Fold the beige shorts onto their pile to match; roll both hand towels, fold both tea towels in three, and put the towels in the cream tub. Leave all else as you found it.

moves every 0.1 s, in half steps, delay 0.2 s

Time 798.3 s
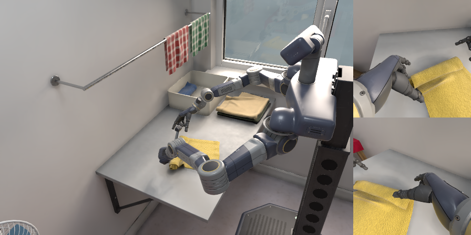C534 R492744582486585449404500526050t546513625i516610622m506545585r489543586l473543584e599686623 L475744524531583546593483467072t515512623i515395624m506457574r490460566l479461559e517678423

Rt494496499r500500498l500500498
hold
Ri500502499
hold
hold
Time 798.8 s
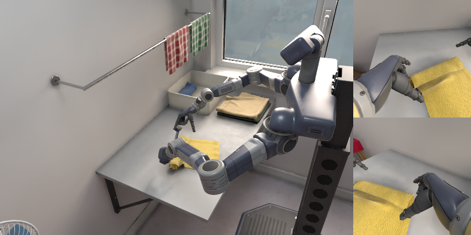C534 R491744582486585449404500526072t516487623i515603624m506544574r490540567l478539561e599686623 L475744524531583546593483467072t515512623i515395624m506457574r490460566l479461559e517678423

hold
hold
hold
hold
hold
hold
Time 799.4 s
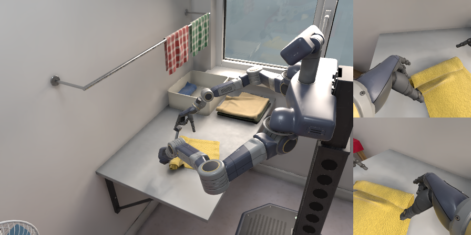C534 R491744582486585449404500526070t515488623i515601625m506544574r490540566l478539560e599686623 L475744524531583546593483467072t515512623i515395624m506457574r490460566l479461559e517678423

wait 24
R500504496t500501500i500503499 L504504502t500498501i500502501
R500510493t500503501i500502500 L506508506t500496501i500505502
R499512491 L505510509t500496501
R499510494t500503501i500499500 L504512507t500496501i500505501
R500510493 L506512506t500493502i500507502m500500498r500500498l500500499
R500510493t500503501i500498501 L506512506t500495500i500504500m500499500r500499500l500499500
R500510493 L503512505i500503500m500500501r500500501
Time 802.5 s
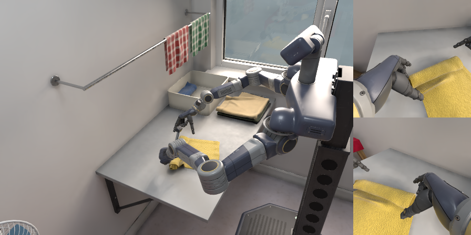C534 R491747581486585449404500526068t515490624i515602625m506544574r490540566l478539560e598687622 L476746526531583546593483467065t515508624i515400626m506457574r490460566l479461559e517679424

R499512494t500502500i500498500 L503512505t500499499i500505499m500500501r500500501l500500501
R499512494t500505501i500494501m500500499r500500499l501500499 L505510504t500498499
R500512493t500501500i500498500m500499500r500500499 L505510504t500496500i500502498
R501512495t500502500i500498500 L503512505t500495500i500500499e494502513
R501512495t500506501i500494501m500500498r500500498l500501498 L503512505t500494500i500504500
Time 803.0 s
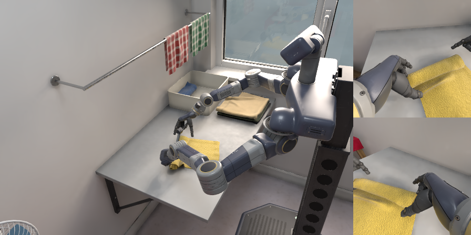C534 R490750579486585449404500526061t515495625i515598626m506544574r490540566l479539560e596689621 L477750528531583545593483467054t515502624i515409626m506456574r490460566l478461560e516681426

R501512495t500499500i500501500m500501500r500500501l500501500 L505512504
R501512495t500503500i500497500m500500499r499500500 L505512504i500502500
R500512496t500499499i500500499m500500502r500500501l500500501e493502495 L502512503t500493500i500507500m500500498r500500498l501500498
R500512496t500501499i500498499 L502514503t500499500i500499500m500501500r500500499l501500500
R501512497t500501499m500500501 L504514502t500495500i500504500m500500499l500500499
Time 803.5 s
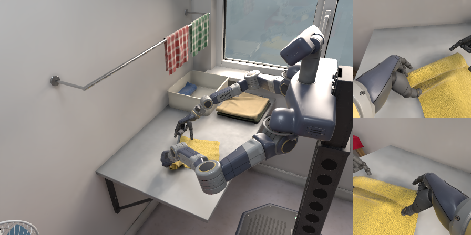C534 R490754578486585449404500526057t515497625i515595626m506544573r490540566l479540559e596692620 L477754529531583545593483467045t515495624i515413626m506456574r490460566l478461560e516682428

R502514496t499502500i500497500 L504512502m500500501r500500501l500500501
R502514496t500508501i501491501m500500497r500500498l500500498 L504512502i500504500
R501512497t500502500i500497500m501500500r500500501l500499500 L503512501i500501500
R502506499t500505500i500495500m500500499r500500499 L501508502t500497500i500504500
Rt500498499i500504499m500500501r500500501 Lt500492499i500508499m500500497r500500497l500500498
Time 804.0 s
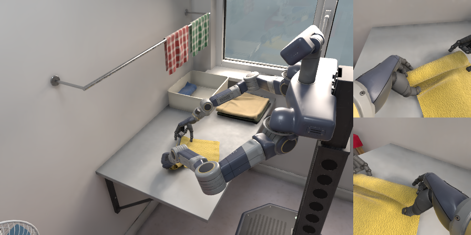C534 R490758577486585449404500526050t515501625i515590626m506544574r490540565l479539559e595693619 L477758530531583545593483467037t515489624i515418626m506457574r490460566l479461559e515685429

Ri500504500m500500501 Lt500490499i500510499l501500497
Lm500500497r500500497
L503498498t500496500m500500497r500500497l501499497
Li500502500m500500497r500500497
Li500501500r500499498l500499498
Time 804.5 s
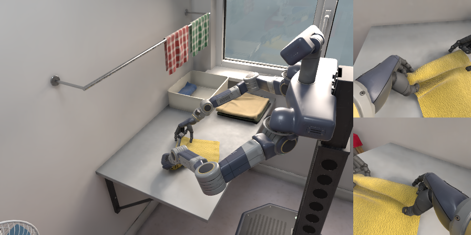C534 R490759577486585449404500526050t515502624i515591625m506544574r490540566l478538559e595694619 L477759530531583546593483467023t515479623i515427625m506457571r490460563l479461557e515686429

Rt500502500
Rt500506500i500495500m500500499l501501500 L500496500t500502500i500498500m500500501r500499501l500500501
Ri500496500m499500500 L498492501t500504501i500496501m500500504r500500502l500500503
Rt500502500i499500500m499500500 L498492501t500505501i500495501m500500506
Rt500506500i500496500m500500499 L498494501t500501500i500498500r500500502
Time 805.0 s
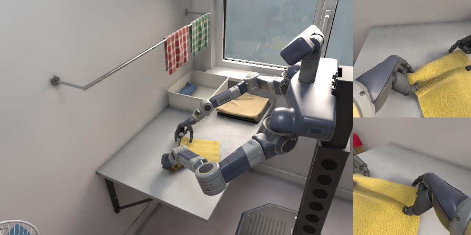C534 R490759577486585449404500526046t515505624i515589626m506544574r490540566l479539559e595694619 L477758530531583545593483467022t515479624i515428625m506457569r490459561l479460555e516686429

Rt500503500m501500500 L500494500r500500502l500500502
Ri500496500 Lt500499500
Rt500503500i500498500 Lr500500502
Rt500508500i500494500m500500498r500500499l500500499 L501498502t500498500i500503500r500500502l500501501
Rt500512499i501490499m500500497r500500497l500500497 Lt500496500m500500499r500500501
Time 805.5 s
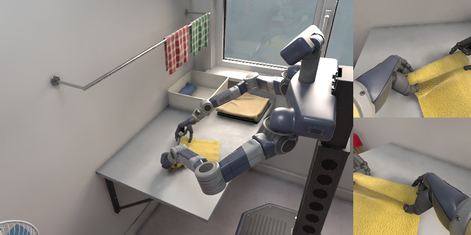C534 R490759577486585449404500526039t515510624i515584626m507543574r490540566l479539559e595694619 L477757530531583545593483467026t515481624i515425625m506457574r490459564l478460559e515685429

R502498499t500512499i501489499m500500497 Lt500498500m500499500r500500501
Rt500510499i500491499m500500497r500500497 L502498499t500496500i500503500m500500499
Rt500505500i500496500m500500497r500500497l501501498 Lt500493499i500507499m500500498r500500498l501500498
Rm500500497l500501498 Lt500489498i500511498m500500497r500500497
Rr500500498l500500498 Lt500490498i501509498m500500497l501499497
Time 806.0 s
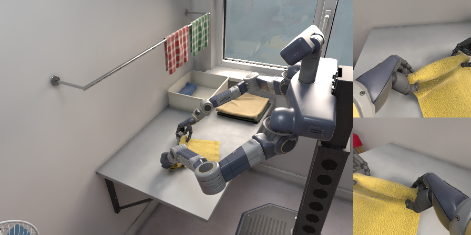C534 R490759577486585449404500526018t516524623i516571625m507544570r490540562l479539556e595694619 L476757530531583546593483467020t516477624i516428625m506456573r490459566l478461560e515685430

Rt500498500i500501500m500500501r500500501l501500500 Lt500493499i501507499m500500497r500500497
R502498499t499493501i499505501m500500504r500500503l500500502 L500498500t500498500i500502500m500500497l500500498
Rt499491501i499507501m500500506r500500504l500500503 Lt500501501i500499501m500500497r500500497l500500498
Rr499501503l500500503 Li499499501m500500497l500500498
Rt500496500r500500502l500500502 Li499499501m500500499r499499498
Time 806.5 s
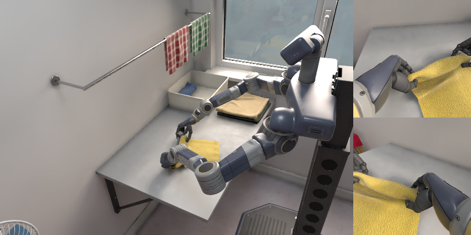C534 R490759577486585449404500526023t515521624i515575625m507543570r490540562l479540556e595694619 L476757530531583546593483467006t516468623i516438624m506456568r491459562l479460556e515685430

Rr500500502 Lm500500501r499499500l500500501
Rl500499501 Lm500500503r500500502
Rt500503500i500498500l500499501 Lm500500502
R502496499t501507499i501493499m500500499r500500499 L502496499t499501500i500499500m500500502r500500502l500500502
Rt501511498i501489498m500500497r500500497l501500498 Lt500503500m500500504r500500502
R502492499t501512498i501488498 L500494500i500498500m500500505r500501503l500500502
R503490498t500510499i501491499m500500497r500500497l501501497 L501494502t500499500i500501500r500501503l501501503
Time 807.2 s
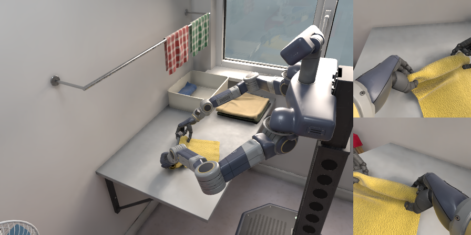C534 R490759577486585449404500526026t515518624i515576626m507544574r490540566l478539559e595694619 L476757530531583546593483467009t516469624i515435625m506457569r490459562l478460556e515685430

R503490501t500507499i501494499m500500497r500500497 L501494502t500494499i500506499m500500501l501501501
R503492501t500506499i500495499m500500497r500500497l500500498 L502494499t500490498i501510497m500500497r500499498l501500498
R502490499t500505499i500495499m500500497r500500497l500500498 L502494499t500490498i501510497r500500497
R502492499t500505500m500500497r500500497l500500498 L500494500m500500497r500500497
R502494499i500496500m500500497l500501498 Lm500500497r500500497l500500498
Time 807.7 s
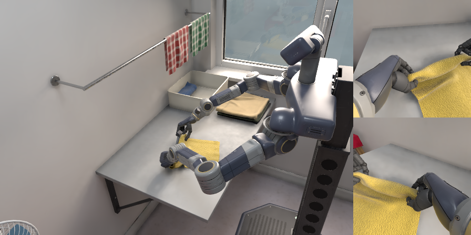C534 R490757577486585449404500526006t516532622i516563623m507544569r490540561l479540555e595693619 L476756531531583545593483467004t515467623i516439624m507457572r490460565l479461558e515685430

R502494499t500505499i500495499m500500497r500501498l500501498 Lt500494498i501507498m500500497l500500498
Rt500506499i500494499l500501498 Lm500500497r500500497l500500498
Ri501494499m500501498 Lt500494498m500500497r500500497l500499498
Rr499501499l500501499 Lm500500497l500499498
Rt500507498i501493498 Lm500500497r500499498l500499498
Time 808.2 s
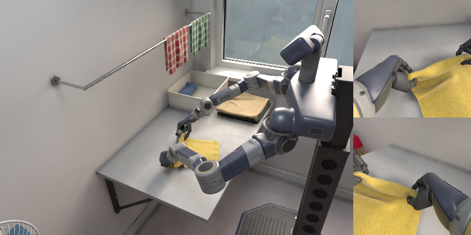C534 R490755577486585449404500526002t516535623i516560624m507544564r491541558l478541552e595692620 L475755531531583545593483467002t515465623i516440624m507457568r490460560l479460554e515684430

Rr499501499 Lm500499498l500499498
Ri501493498r500501499 Lm500499498
Rr500502499 Lr499499499
Lm500499499
Rt501508498i501493498 Lr499499499
R503498501 L502496499501500502500r500498499
R505492501503506505500 L503492501503500510500
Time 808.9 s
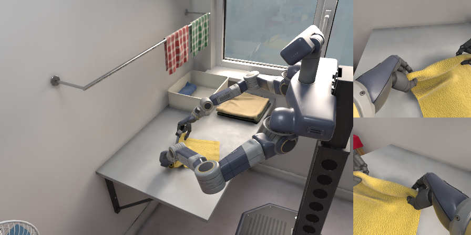C534 R490755577486585449404500526002t515535623i516559624m507545563r490543556l478542551e595692620 L475755531531583546593483467002t515465623i516440624m507455563r490458557l478458551e515684430

R509486499503512510500i501492498 L503488501507500517500e504498491
R512482497502512511500e513484511 L504484500511500519500e511506482
R516480495500512512500e519498510 L507480500512500521500
R517476493500512512500t500508498i501491497e531524505 L508476502512502521500
R518472492500512512500e538548499 L505472501509502520500
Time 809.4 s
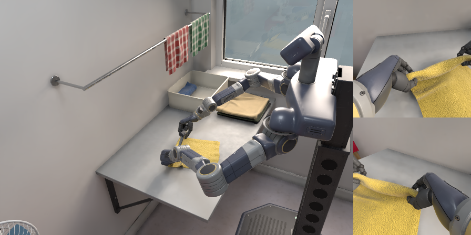C534 R491753577476584452406493534002t515536623i516560625m507545563r490543556l478542551e597689622 L475752531521584551594497467002t516464623i516440624m507455562r490457556l478458551e517685427

R519470496503512512500 L505472501509500520500
R520468498501510513500 L508470502513502518500
R521462497492498514500 L510466501518512511500
R525458495484488516500 L512460497523520503500t500494499
R531452494481484515500 L518452492526522501500
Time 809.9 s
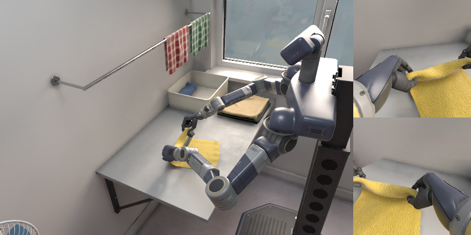C534 R495744575462580454411482543001t515536623i516560625m507545563r490543556l478542551e608701621 L477745532508580559592517465002t516464623i516440624m507455562r490457556l478458551e524695420

R539446491481482515500t501508497 L525446488528522500500
R543440491481484518500 L533438485527524498500i501508498e482372513
R546436487480484516500 L539432484527524498500e493402516
R548432486481484515500t500508498 L546432483527524498500t499493498i501509498e505430501
R548432486481484515500e506402503 L546432483525524499500
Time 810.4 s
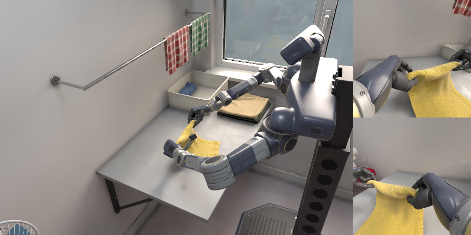C534 R505729573458564435409475533001t516536623i516560625m507545563r490543556l478542551e617685628 L483729530522564574583528451002t517464623i516440624m507455562r490457556l478458551e520668418

R548432484480482516500e511426498 L546432483525526499500
R547434485480482516500 L545434486527526498500t499492497i502509497
R541438488481482515500 L540438486527524498500
R540444489483482519500 L536442486527522503500
R537446488490484527500 L532444488529520513500
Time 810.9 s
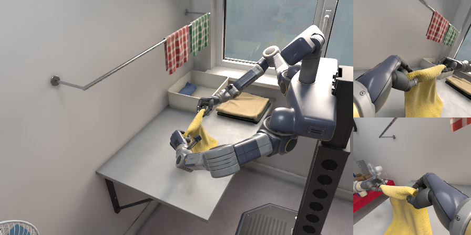C534 R517710569462544419409466524001t516536624i516560625m507545563r490543556l478542551e622662630 L496710526540544580571541442001t518464623i516441625m507455562r490457556l478458551e523654417

R533446490496486533500 L533446490530516524500
R533448490499486535500 L533448490532514528500e505526485
R534450492500486537500 L532450491532514528500e500524493
R530450492499488538500 L529452490532514528500
R528452493499488538500 L529452490530512529500t498492498
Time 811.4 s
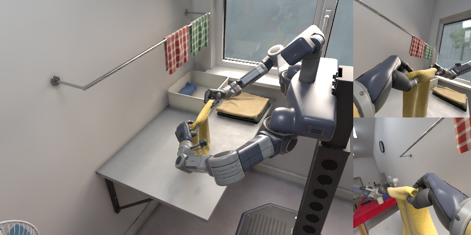C534 R527694566464529411419443514001t517536624i516560625m507545563r490543556l478542551e629660630 L505695523547530583551568447001t518464623i516441625m507455562r490457556l478458551e526657412

R530454492499486535500e503514501 L530452492529512527500
R527460494500488532500e498508501 L527458491528512525500
R516476495499492519500 L517476493518508515500
hold
R502498499
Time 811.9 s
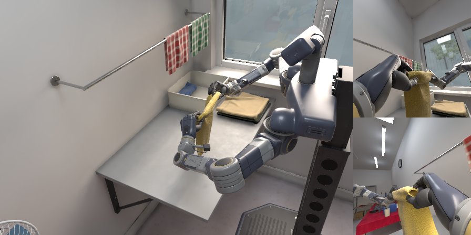C534 R534682564467518407440420506001t517536624i516560625m507545563r490543556l478542551e632665630 L513682521550520584526590464001t518464624i516441625m507455562r490457556l478458551e526664411

hold
hold
hold
hold
hold
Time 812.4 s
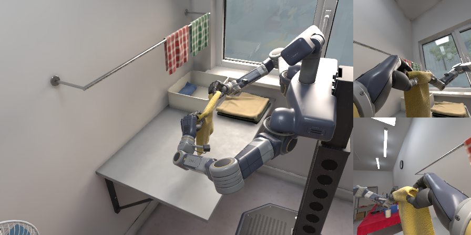C534 R535682564468517407440420506001t517536624i516560625m507545563r490543556l478542551e631665630 L513682521550519584525590465001t518464624i516441625m507455562r490457556l478458551e526665411

hold
hold
hold
hold
hold
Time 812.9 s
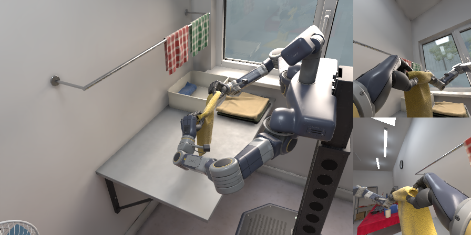C534 R535682564468517407440420506001t517536624i516560625m507545563r490543556l478542551e631665630 L513682521551519584525590464001t518464624i516441625m507455562r490457556l478458551e526665411

hold
hold
hold
hold
hold
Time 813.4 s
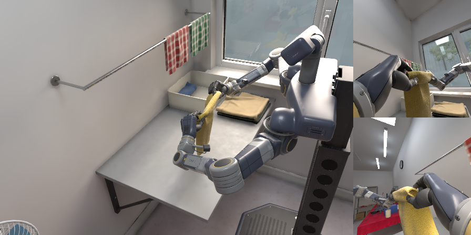C534 R535682564468517407440420506001t517536624i516560625m507545563r490543556l478542551e631665630 L513682521550519584525590464001t518464624i516441625m507455562r490457556l478458551e526665411

hold
hold
hold
hold
hold
